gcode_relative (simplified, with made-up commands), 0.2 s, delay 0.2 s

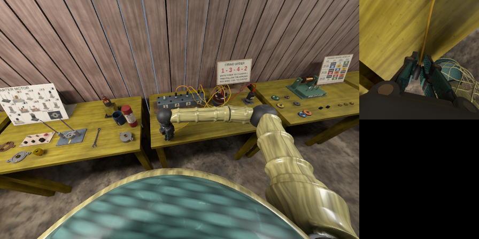R 551 151 842, 9 -2 -100, -64 -77 -4, 16. Base. Camera 126 12 1547, 63 10 -77, 16 -99 0

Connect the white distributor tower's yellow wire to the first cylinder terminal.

G91 G1 X18.3 Y8.2 Z24.2 A-2.5 B-7.4 C3.7 S0.0
